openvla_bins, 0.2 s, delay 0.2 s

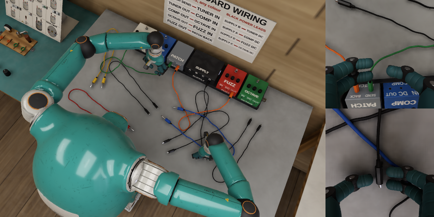R 199 229 1294, -4 41 91, 98 -15 10, 19, tips 0 -19 129, 12 18 130, -12 17 130. L -41 -193 1343, -4 40 92, -81 -56 20, 20, tips 0 19 130, 12 -18 131, -12 -18 131. Base. Camera 2087, 4 -40 -91

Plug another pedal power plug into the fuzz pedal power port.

128 127 128 128 128 128 40 128 128 128 128 128 128 128 128 128 128 128 128 128 128 128 40 128 128 128 128 128 128 128 128 128 128 128 128
